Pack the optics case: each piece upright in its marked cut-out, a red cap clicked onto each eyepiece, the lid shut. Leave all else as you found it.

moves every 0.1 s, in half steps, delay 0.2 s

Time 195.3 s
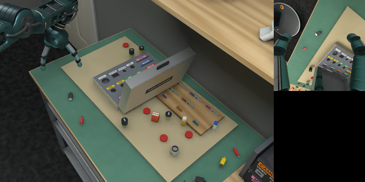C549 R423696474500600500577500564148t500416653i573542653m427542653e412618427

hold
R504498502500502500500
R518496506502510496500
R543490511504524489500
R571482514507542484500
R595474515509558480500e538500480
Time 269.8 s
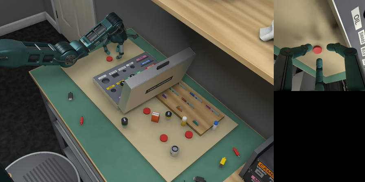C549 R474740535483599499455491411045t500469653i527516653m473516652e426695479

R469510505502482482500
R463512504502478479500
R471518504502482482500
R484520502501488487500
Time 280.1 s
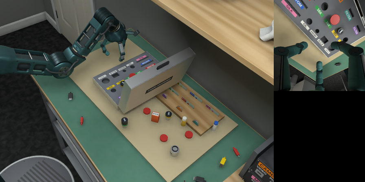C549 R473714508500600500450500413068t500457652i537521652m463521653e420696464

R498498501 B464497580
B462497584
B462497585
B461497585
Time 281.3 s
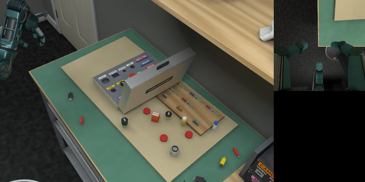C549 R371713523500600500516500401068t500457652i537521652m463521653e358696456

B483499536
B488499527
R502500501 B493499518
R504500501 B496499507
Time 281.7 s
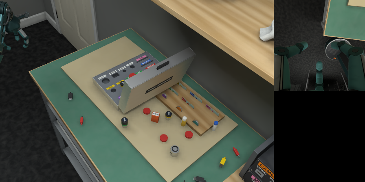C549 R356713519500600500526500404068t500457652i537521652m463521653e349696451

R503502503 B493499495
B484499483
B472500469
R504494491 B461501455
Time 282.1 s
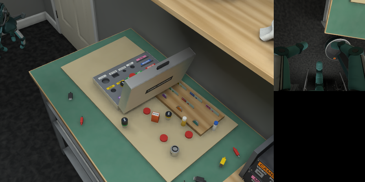C549 R357714517500600499526499404068t500457652i537521652m463521653e350696447

R506492489502502501500 B451502443
B443503436
R503498497 B436504429
B432505424
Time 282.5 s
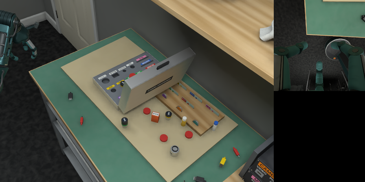C549 R380714493500600500512500401068t500457652i537521652m463521653e364696426

B429505422
B429506423
B431506425
B434505429
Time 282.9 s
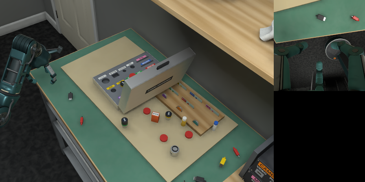C549 R410714452500600500491500400068t500457652i537521652m463521653e380696391

B440505438
R496502504 B447504446
B456503455
B466502468
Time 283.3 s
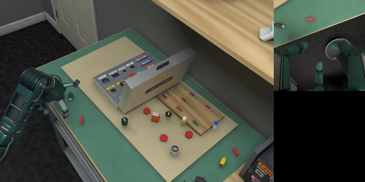C549 R429713411500600500472500404068t500457652i537521652m463521653e388696357

R499502506 B478502479
R500504508 B489502491
R498504511
hold
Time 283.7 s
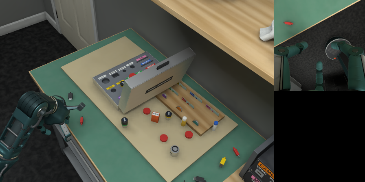C549 R433713394500600501466501406068t500457652i537521652m463521653e389696343

hold
hold
hold
B501500499
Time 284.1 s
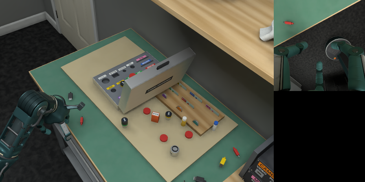C549 R433714396500600500466500406068t500457652i537521652m463521653e388696344

B507500496
B516500489
B526499479
B535499469
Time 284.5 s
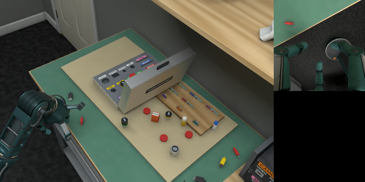C549 R434713397500600500466501406068t500457652i537521652m463521653e390696346

R505504503 B544498462
B551498458
B558497452
R503502501 B564496450
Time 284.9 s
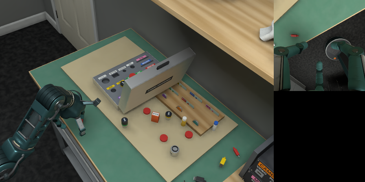C549 R452713403500600500458500409068t500457652i537521652m463521653e403696355

B569496447
B572495447
B573495446
B574495446
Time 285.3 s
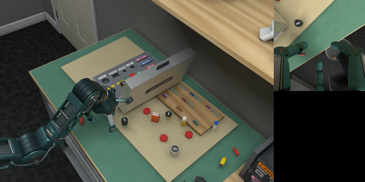C549 R482714408500600500445500416068t500457652i537521652m463521653e426696368

B573495449
B572495450
B568496454
B563496459
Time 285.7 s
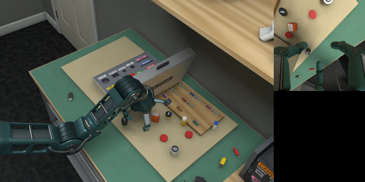C549 R515714409500600500433500426068t500457652i537521652m463521653e454696378

B557497462
B550497466
B542498473
R497498500 B533498478
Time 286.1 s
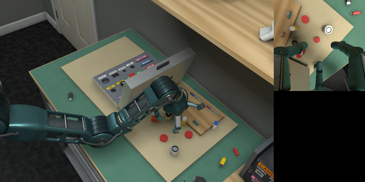C549 R541714407500600500425500434068t500457652i537521652m463521653e476696383

B524498485
R496496501 B515499491
hold
hold
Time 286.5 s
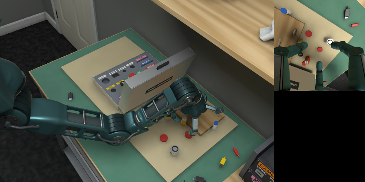C549 R552714406500600500421500438068t500457652i537521652m463521653e486696385

hold
hold
R501502499
hold
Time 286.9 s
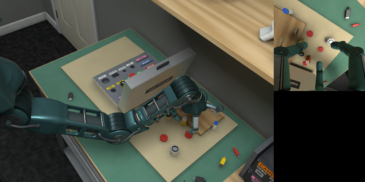C549 R551713406500600500422500438068t500457652i537521652m463521653e486696386

hold
hold
hold
hold
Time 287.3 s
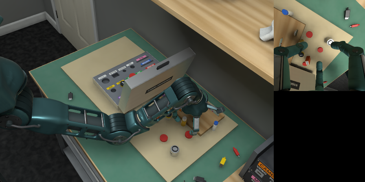C549 R552714406500600500421500438068t500457652i537521652m463521653e487696385

B500500500
R500506500
R500520500e500518500
R500536500e500536500
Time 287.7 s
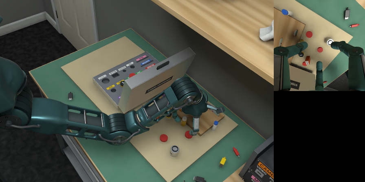C549 R552714406500600500421500438068t500457652i537521652m463521653e486696385

R500550500e500548500
R500554500e497550500
R500548500e497546500
R500542500e500542500
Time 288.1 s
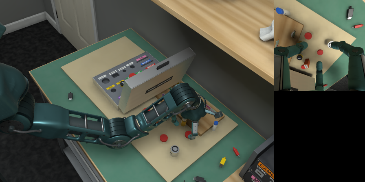C549 R552723406500600500421500438068t500457652i537521652m463521653e486705385

R500540500e500542500
R500544500e500544500
R500536500e503540500
R500520500e504528501
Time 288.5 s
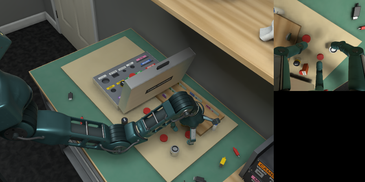C549 R552732406500600500421500438068t500457652i537521652m463521653e486714385

hold
hold
hold
hold
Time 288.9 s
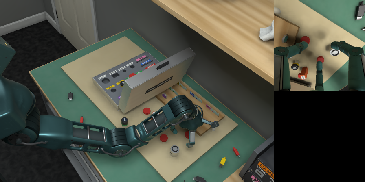C549 R552735406500600500421500438068t500457652i537521652m463521653e487717385

R499498501
R492480514501494493500
R483456528501486484500
R474432544501476476500
R465412555503472472500
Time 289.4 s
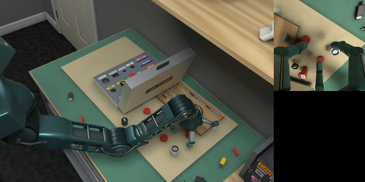C549 R551732407503600501423503436068t500457652i537521652m463521653e486718386

R460400564503470466500
R458394568501468465500
R457394570500468463500
R455394571501468462500
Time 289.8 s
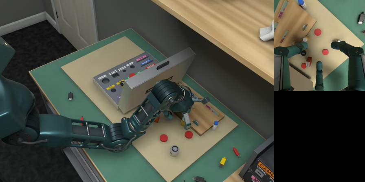C549 R545714419525597505440519423068t500457652i537521652m463521653e485716394

R454396575501470462500
R451402578498470462500
R447410585498468462500
R441424591497466463500
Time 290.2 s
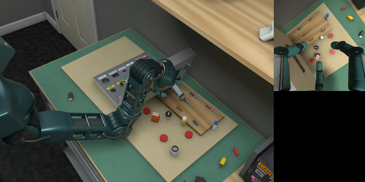C549 R536692434548587513465532412068t500457652i537521652m463521653e484710405

R437452601490464468500
R435480609484462473500
R439516614477458480500
R446544612470456488500
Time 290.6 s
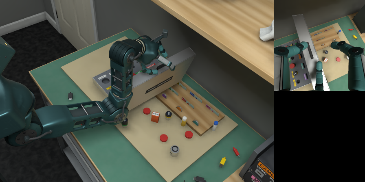C549 R524678454564573523496532405068t500457652i537521652m463521653e477707420

R459568605466454495500
R468582601463454500500
R474592595462454505500
R477598592462452505500
